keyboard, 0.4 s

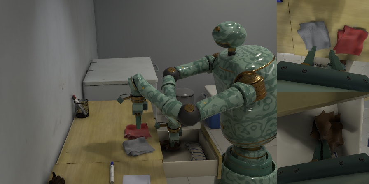R 162 809 1458, -1 92 38, -3 -38 92, 3. L -15 619 1314, 0 100 1, 6 -1 100, 40. Base. Camera 1482, -1 33 94, 100 3 0

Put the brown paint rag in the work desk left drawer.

R> a1 f16 s13 x1
